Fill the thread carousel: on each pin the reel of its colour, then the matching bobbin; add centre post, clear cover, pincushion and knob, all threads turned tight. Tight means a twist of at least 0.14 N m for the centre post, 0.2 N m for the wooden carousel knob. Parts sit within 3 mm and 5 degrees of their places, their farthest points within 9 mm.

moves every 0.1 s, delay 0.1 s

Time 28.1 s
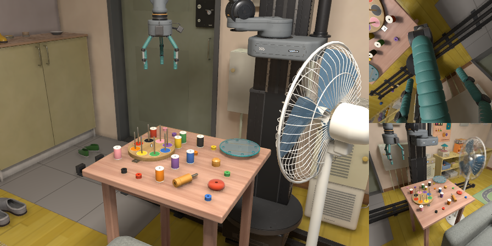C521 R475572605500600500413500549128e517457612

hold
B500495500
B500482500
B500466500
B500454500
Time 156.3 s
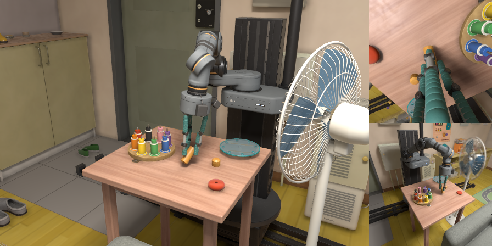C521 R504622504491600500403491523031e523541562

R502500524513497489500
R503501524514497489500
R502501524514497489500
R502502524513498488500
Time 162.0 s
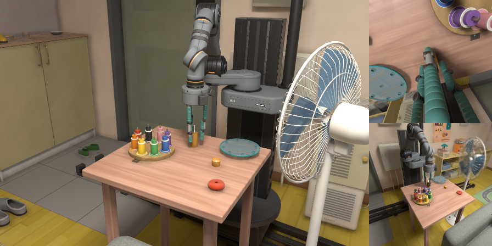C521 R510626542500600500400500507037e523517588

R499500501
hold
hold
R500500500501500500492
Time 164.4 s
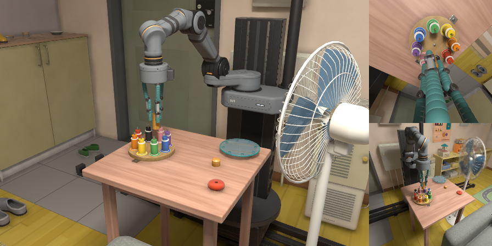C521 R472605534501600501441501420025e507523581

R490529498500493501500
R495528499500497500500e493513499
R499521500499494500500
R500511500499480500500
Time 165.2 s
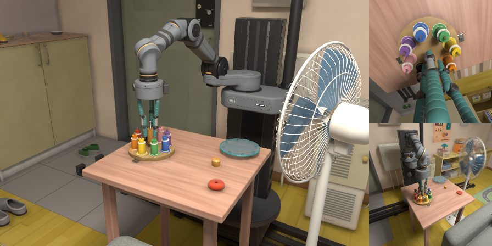C521 R469618533500600500495500400025e503530579

hold
R500500500500499500500
hold
hold
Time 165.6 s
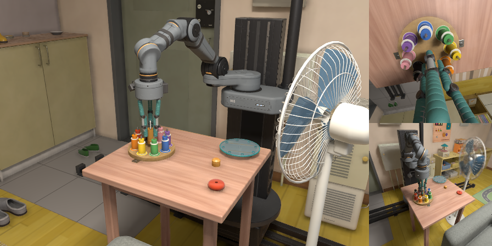C521 R469618533500600500506500400025e503530579

hold
R501502499
R501504499
R501504500
R501504500
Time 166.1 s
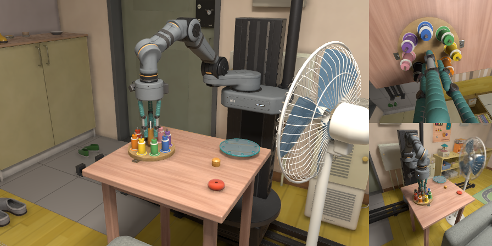C521 R469619533500600500506500400025e503530578

R500504500
R500504500
R500505500
R500504500
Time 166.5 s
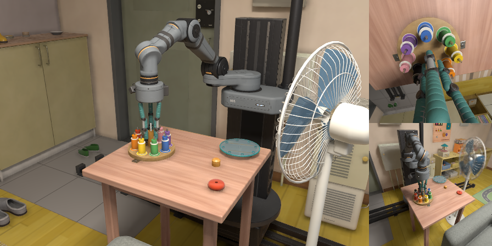C521 R469621533500600500506500400025e502531578

R500500500
hold
hold
hold
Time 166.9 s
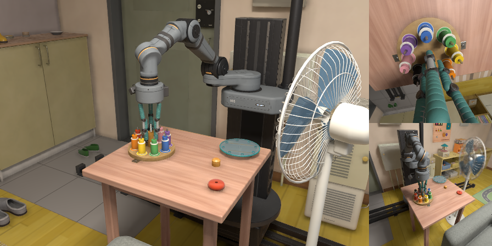C521 R469621533500600500506500400025e502531578

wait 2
R500500500500522500500
R500500500500545500500
R500500500500553500500
R500500500500552500500
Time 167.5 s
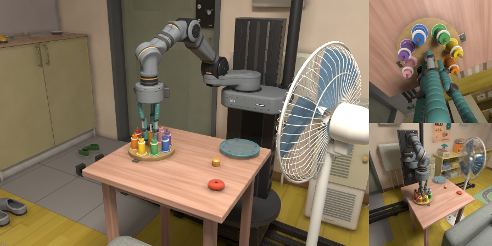C521 R469621533500600500473500404025e503531578

R500500500500552500500
R500500500500553500500
R500500500500553500500
R500500500500553500500e500501502
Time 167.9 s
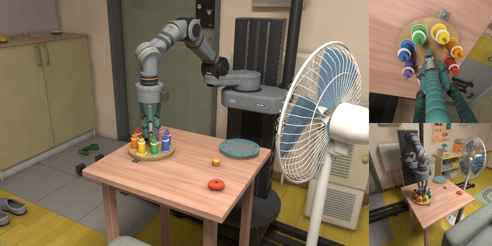C521 R469621533500600500412500452025e503530577

R500500500500553500500
R500500500500552500500
R500500500500552500500
R500500500499553500500
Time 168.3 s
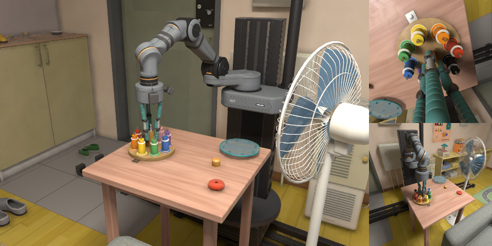C521 R469621533500600501404500530025e503530577

R500500500500553500500
R500500500500553500500
R500500500499553500500
R500500500500553500500e500501501
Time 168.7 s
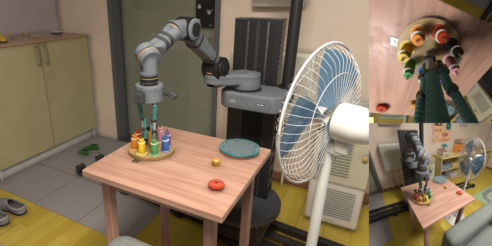C521 R469621533500600500455500589025e503529577

R500500500500553500500
R500500500499553500500
R500500500500553500500
R500500500500552500500
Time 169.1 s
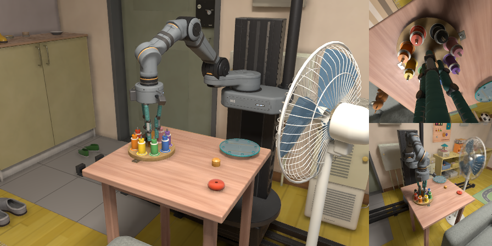C521 R469621533500600500534500594025e503529577

R500500500500553500500
R500500500500553500500
R500500500500553500500
R500500500500553500500e500500501
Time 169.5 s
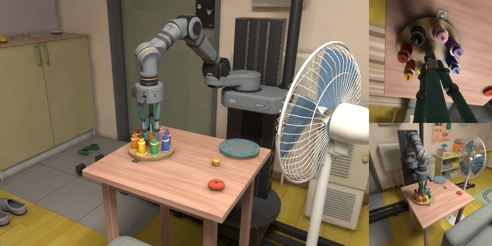C521 R469622533500600500591500542025e504528576

R500500500500553500500
R500500500500553500500
R500500500500553500500
R500500500500549500500
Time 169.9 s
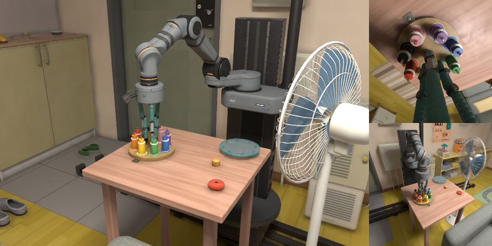C521 R469622533500600500593500463025e504527576

R500500500500531500500
R500500500500511500500
hold
R500500500500500500500
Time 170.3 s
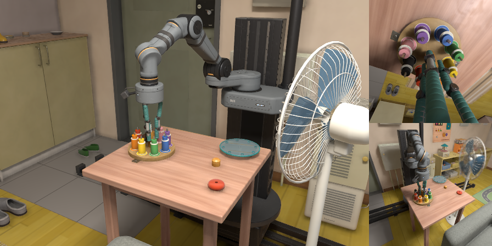C521 R469622533500600500566500425025e504527575

R500500500500500500510
R500500500500500500509
hold
hold
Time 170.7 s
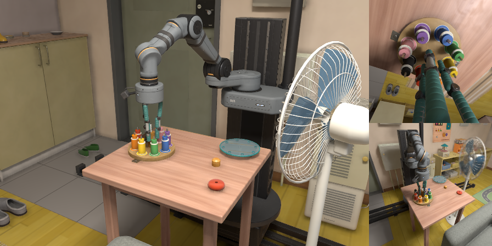C521 R469622533500600500566500425032e504527575

R500500500500497500500
R500500500500478500500
R500500500500459500500
R500500500500450500500
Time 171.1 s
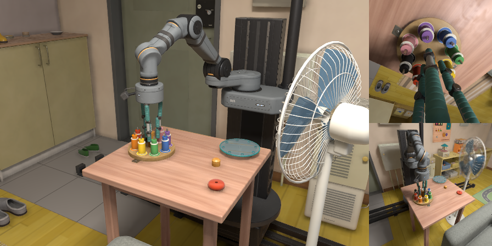C521 R469622533500600500581500442034e504527575

R500500500500449500500
R500500500500449500500
R500500500500448500500e498504504
R500500500500448500500
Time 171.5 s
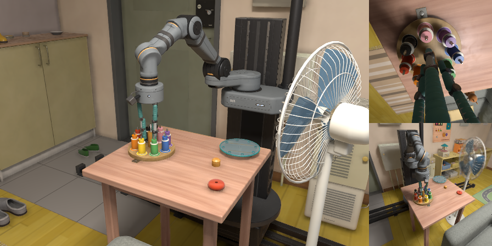C521 R469622533500600500599500515034e504527575

R499500501500449500500
R500500500500449500500
R500500500500449500500
R500500500500448500500
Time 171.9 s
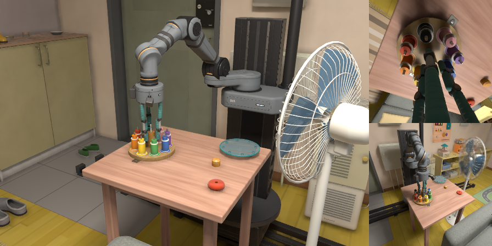C521 R469622533500600500559500581034e503529576

R500500500500448500500
R500500500500448500500
R500500500500449500500
R500500500500449500500
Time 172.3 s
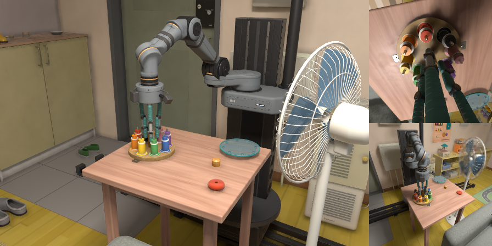C521 R469622533500600500485500599034e503529577

R500500500500449500500
R500500500500449499500e497505502
R500500500500448500500
R499501500500449500500
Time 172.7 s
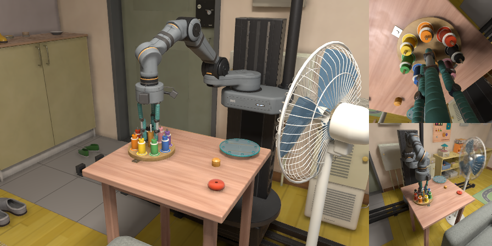C521 R469622533500600500420500560034e503529577

R500500500500448500500
R500500500500448500500
R500500501500449500500
R500500500500449500500
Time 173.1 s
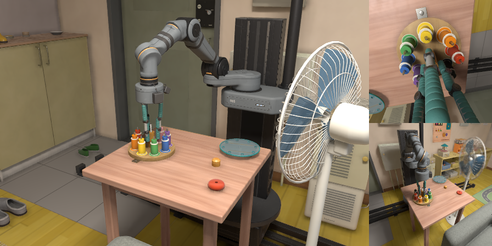C521 R469622533500600500401500485034e503530578

R500500500500448500500
R500500500500449500500
R500500500500449501500
R500500500500448501500
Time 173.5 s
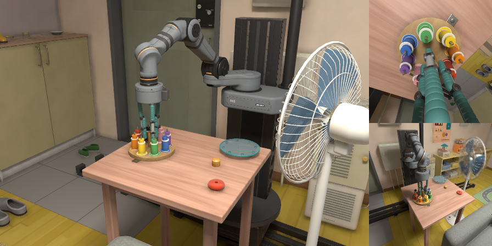C521 R469622533500600500440500420034e502530578

R500500500500448500500e498504501
R500500500500449500500
R500500500500453500500
R500500499500470500500
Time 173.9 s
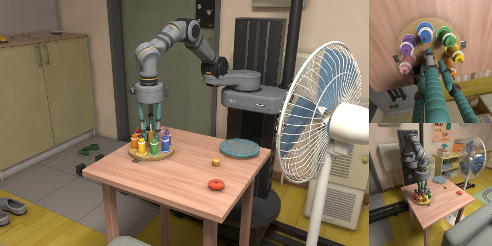C521 R469622533500600500513500401034e502531578

R500500499500489500500
hold
hold
R500500501500501500487
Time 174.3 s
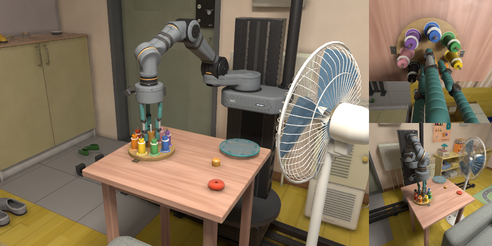C521 R469622533500600500531500405034e502531578

hold
R500500500
hold
hold
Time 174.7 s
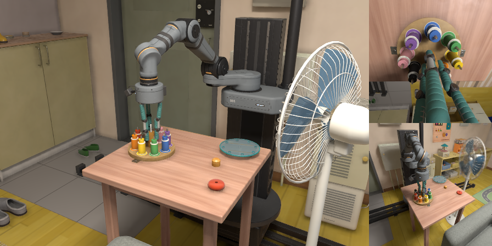C521 R469622533500600500530500405026e502531578

hold
R500500500500503500504
R500500500500523500500
R500500500500544500500
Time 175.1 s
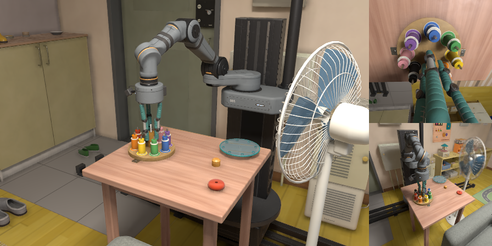C521 R469622533500600500524500403025e502531578

R500500500500552500500
R500500500500554500500
R500500500500555500500e499502500
R500500500500552500500
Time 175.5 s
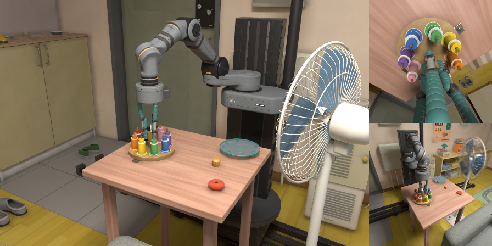C521 R469622533500600500448500415025e503530578

R500500500500539500500
R499500500500526500500
R499500500500519500500
R499500500500518500500
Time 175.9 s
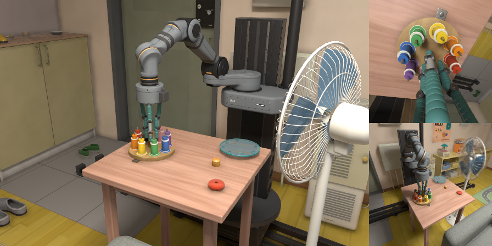C521 R469622533500600500411500454025e503530578

R500500500500518500500
R500500500500520500500
R499500500500533499500
R499500500500547499500
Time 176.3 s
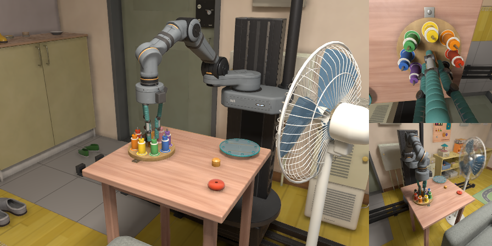C521 R469622533500600500401500484025e503530578

R500500500500553500500
R500500500500554500500
R500500500500555500500e500501501
R500500501500555500500
